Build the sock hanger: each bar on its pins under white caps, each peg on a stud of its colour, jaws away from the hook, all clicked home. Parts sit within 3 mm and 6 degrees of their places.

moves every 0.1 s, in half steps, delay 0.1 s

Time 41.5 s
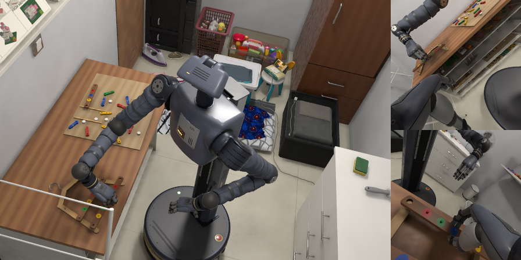C548 R444891481500600500596500470021t515528625i523564625m507564625r490543556l478542551e446849557 L533896476500600500594500466096t515512623i521394624m504394625r487393622l472396602e622847503

R502514501
R502512501
R500512500
R500514500
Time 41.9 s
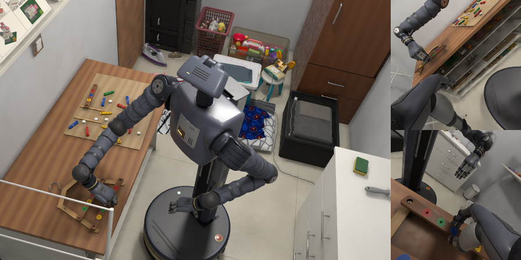C548 R444894481500600500596500470021t515528625i523564625m507564625r490543556l478542551e446849557 L533896476500600500594500466096t515512623i521394624m504394625r487393622l472396602e622847503

R500516500
R500520500
R498516499
R500508500
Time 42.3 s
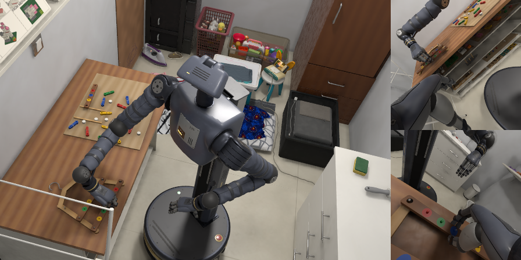C548 R444898481500600500596500470021t515528624i523564625m507564625r490543556l478542551e447850557 L533896476500600500594500466096t515512623i521394624m504394625r487393622l472396602e622847503

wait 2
Rt500511497i500495498m499495498
R500500500t500504499i500498499m500498499
Rt500499500i500501500m500501500
Rt500498500i500502500m500502500
R500498500t500497500i500503500m500503500
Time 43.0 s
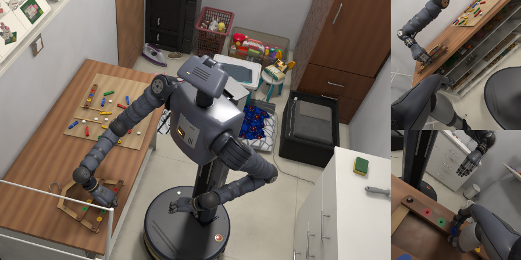C548 R444898481500600500596500470025t515526625i524565625m507565625r490543556l478542551e447850557 L533896476500600500594500466096t515512623i521394624m504394625r487393622l472396602e622847503

R500496500t500496500i500504500m500504500
R500486500t500491500i500510500m500510500r500498504l501498503
R499472504t500493500r500499504l501497504
R493454521500510500500r500498507l500499504
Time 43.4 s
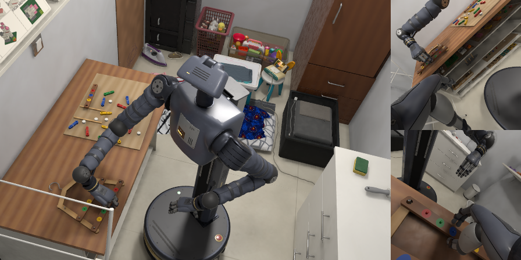C548 R444895481500600500596500470041t515519625i524574625m506574625r490541559l479540553e446850558 L533896476500600500594500466096t515512623i521394624m504394625r487393622l472396602e622847503

R487444542500520500500r500500504l500499502
R481460574501534498500r500500504l501498503
R475484597501544498500r500500502l501498503
R471498607498550499500r500500502
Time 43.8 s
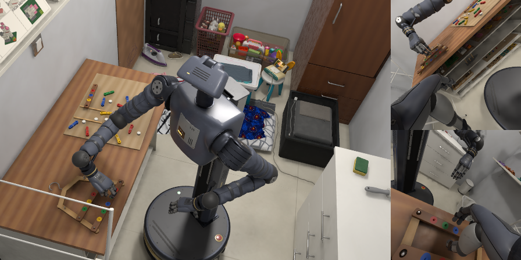C548 R439887496500600500586500448044t515517625i524576625m506576625r490541564l479538557e447849576 L533896476500600500594500466096t515512623i521394624m504394625r487393622l472396602e622847503

R471500607500550500500r500500502
R471500607500550500500l500501501e543480621
R470500604500550500500r500499501e549474614
R472500605500550500500l500501501e551464609
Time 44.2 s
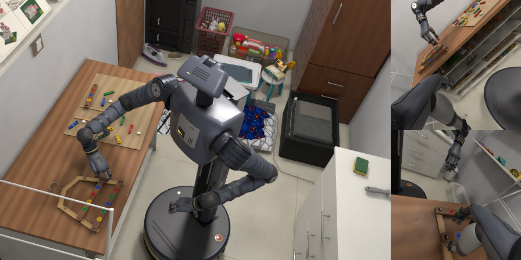C548 R433887519500600499559499420044t515517625i524576625m506576625r490541566l478539559e455845604 L533896476500600500594500466096t515512623i521394624m504394625r487393622l472396602e622847503

R471500607500548500500e556460600
R471500607500548500500e565462588
R472502605500550500500e572468574
R472502605500550500500e577476559
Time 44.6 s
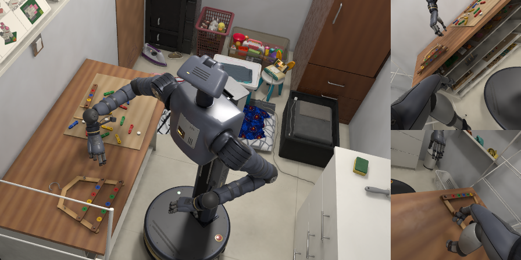C548 R426887542500600498525498403044t515517625i524576625m506576625r490540566l478539559e469837624 L533896476500600500594500466096t515512623i521394624m504394625r487393622l472396602e622848503

R472502605500550500500e579486542
R471500607501550498500
R471502607501548498500
R471502607501550498500
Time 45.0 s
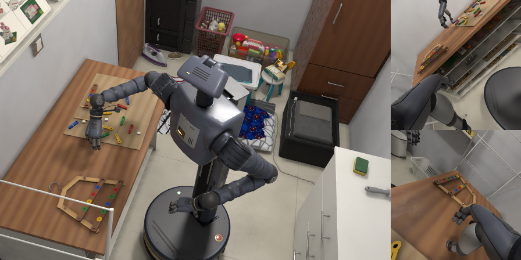C548 R418886568500600497483497402044t515517625i524576625m506576625r490540566l478539559e486835632 L533896476500600500594500466096t515512623i521394624m504394625r487393622l472396602e622848503

R471502607500550500500
R471502607500550500500
R472502605501550498500
R472502605501550498500
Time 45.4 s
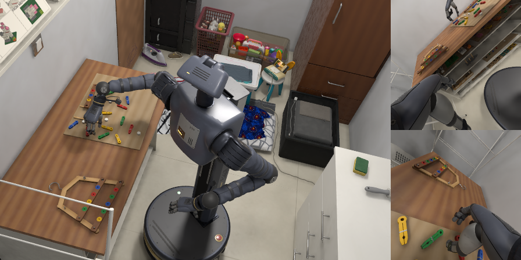C548 R412886589500600497451497413044t515517625i524576625m506576625r490540566l478539559e497835633 L533896476500600500594500466096t515512623i521394624m504394625r487393622l472396602e622848503

R472502605501550498500
R472502605501548498500
R472500605500548500500
R471500607500550500500
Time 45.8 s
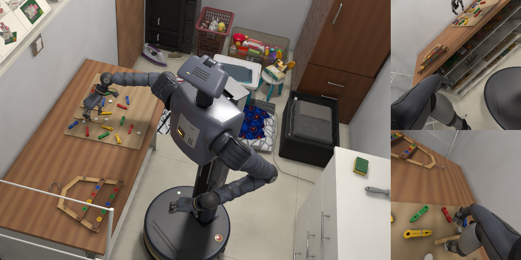C548 R406887612499600496422497437044t515517625i524576625m506576625r490540566l478539559e501835633 L533896476500600500594500466096t515512623i521394624m504394625r487393622l472396602e622847503

R472500605501550498500
R470500604501550498500
R470500604500550500500
R470500604500550500500
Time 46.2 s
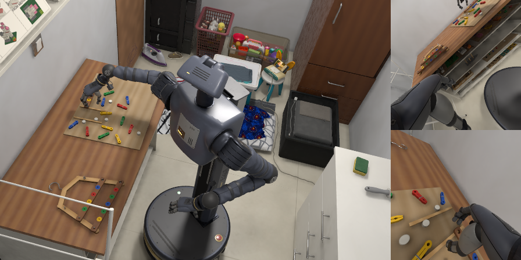C548 R399887636499600496404498471044t515517625i524576625m506576625r490540566l478539559e499835633 L533896476500600500594500466096t515512623i521394624m504394625r487393622l472396602e622847503

R471500602499548497500
R473508595499544497500
R476518581501538498500
R485524548503524499500
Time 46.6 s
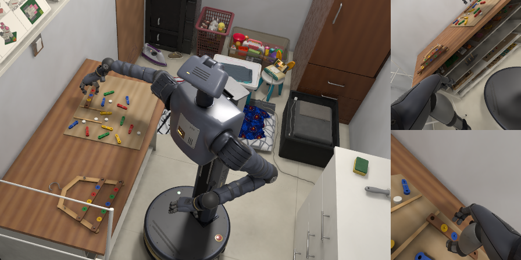C548 R393889656499600495400500505044t515517625i524576625m506576625r490540566l478539559e492834633 L533896476500600500594500466096t515512623i521394624m504394625r487393622l472396602e622847503

R494526517502510501500
R499518502
hold
R499500497
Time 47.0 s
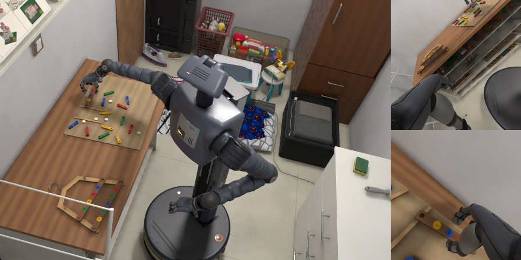C548 R392892659499600495400499509044t515517625i524576625m506576625r490540566l478539559e490835632 L533896476500600500594500466096t515512623i521394624m504394625r487393622l472396602e622847503

hold
hold
hold
R501506498t500506500i500495500m500495500
R503516499
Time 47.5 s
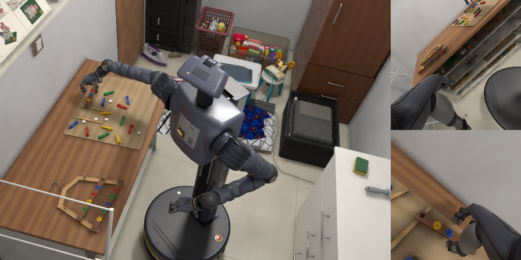C548 R392893658499600495400499509042t515518625i524575625m506575625r490540566l478539559e490835632 L533896476500600500594500466096t515512623i521394624m504394625r487393622l472396602e622847503

R502524501501500498500
R502526501t500505500i500496500m500495500
R500520500t500504500i500496500
R500514500t500505500i500496500m500495500
